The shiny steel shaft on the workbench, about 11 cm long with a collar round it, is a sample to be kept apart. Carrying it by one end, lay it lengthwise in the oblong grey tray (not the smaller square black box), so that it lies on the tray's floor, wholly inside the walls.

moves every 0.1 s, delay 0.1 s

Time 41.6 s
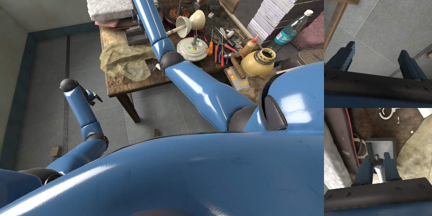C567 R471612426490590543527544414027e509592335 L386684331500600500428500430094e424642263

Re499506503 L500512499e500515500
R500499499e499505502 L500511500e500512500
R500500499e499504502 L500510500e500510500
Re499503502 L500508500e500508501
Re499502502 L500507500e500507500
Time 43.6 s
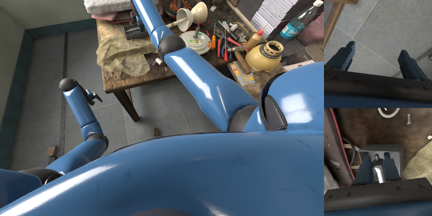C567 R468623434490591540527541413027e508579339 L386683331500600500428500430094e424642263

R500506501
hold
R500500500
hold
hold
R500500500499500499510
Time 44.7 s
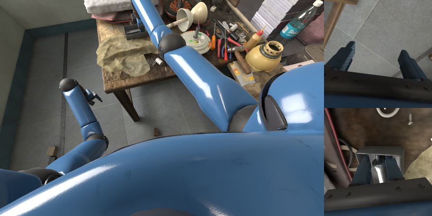C567 R468625434490591539527540413033e508578339 L386683331500600500428500430094e424642263

R501499499
R501492497
R502484494500500500540
R502472491500500500540
R503463489500500500540
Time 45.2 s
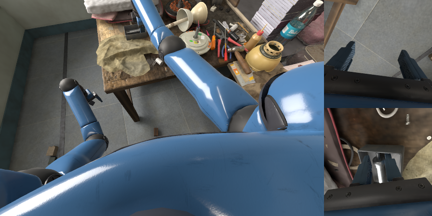C567 R469620432490592539527540412031e508582338 L386683331500600500428500430094e424642263

R502459490500500500540
R502458493500500500540
R501464495500500500535
R501474496
R500487498
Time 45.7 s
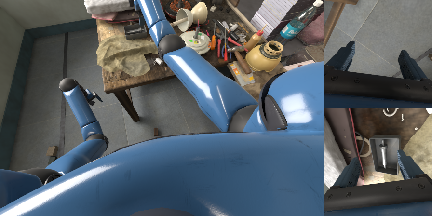C567 R469599428490591540527541413094e507577339 L386683331500600500428500430094e424642263

R500496500
R500500500
hold
hold
hold
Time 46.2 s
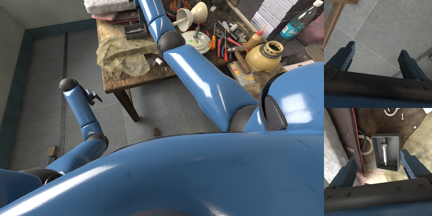C567 R470597428490591539527541413094e507576339 L386683331500600500428500430094e424642263

hold
hold
hold
hold
hold
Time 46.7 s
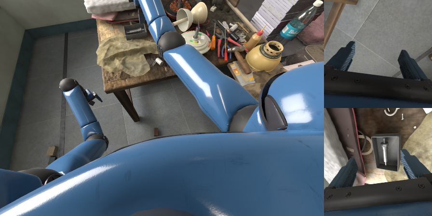C567 R470597428490591539527541413094e507576339 L386683331500600500428500430094e424642263

done
